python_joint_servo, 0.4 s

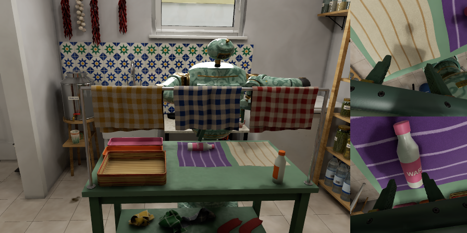R joints 97 29 -100 120 125 -122 44, 381 -144 79, 0 -29 -96, 100 0 0, 51. L joints 104 40 -89 128 132 -112 87, 369 136 164, 0 1 -100, -61 -79 -1, 68. Torso joints 300. Base. Camera 1637 -348 596, -95 5 -30, 5 100 2
right.servo_j([1.690, 0.511, -1.743, 2.100, 2.190, -2.121, 0.761])
right.gripper.move(0.051)
left.servo_j([1.812, 0.704, -1.547, 2.240, 2.312, -1.953, 1.519])
left.gripper.move(0.068)
torso.move(0.300)
base.move(0.000, 0.000, 0.000)

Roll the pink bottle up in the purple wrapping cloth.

right.servo_j([1.577, 0.739, -1.630, 2.316, 2.076, -2.043, 0.698])
right.gripper.move(0.041)
left.servo_j([1.728, 0.480, -1.538, 2.209, 2.232, -1.955, 1.479])
left.gripper.move(0.056)
